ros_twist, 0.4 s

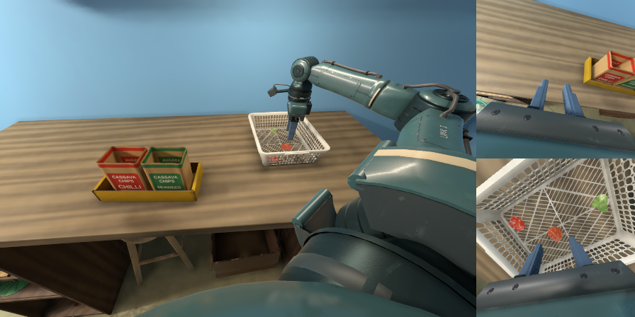R 381 -562 73, 1 1 -100, 63 -78 -1, 51. L 582 208 177, 56 -46 -69, -63 -77 0, 30. Base. Head -41 40. Camera 93 -56 411, 57 -51 -64, -66 -75 0

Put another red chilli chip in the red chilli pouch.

right_twist: {linear: {x: 0.006, y: 0.002, z: -0.105}, angular: {x: 0.02, y: -0.01, z: 0.14}}
right_gripper: {position: 0.047}
left_twist: {linear: {x: 0.000, y: 0.000, z: 0.000}, angular: {x: 0.00, y: 0.00, z: 0.00}}
left_gripper: {position: 0.030}
cmd_vel: {linear: {x: 0.000, y: 0.000}, angular: {z: 0.000}}
head: {pan: 0.00, tilt: 0.00}
